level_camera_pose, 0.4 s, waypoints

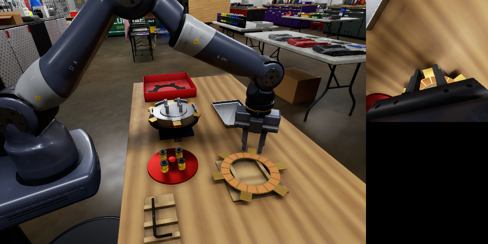R 189 379 486, 0 100 0, 94 0 -35, 33. Base. Camera 1228, -2 51 86, 100 4 0
R547595371500600500594500465033 B500500500

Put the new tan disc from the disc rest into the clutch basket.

R548595371500600500594500465000
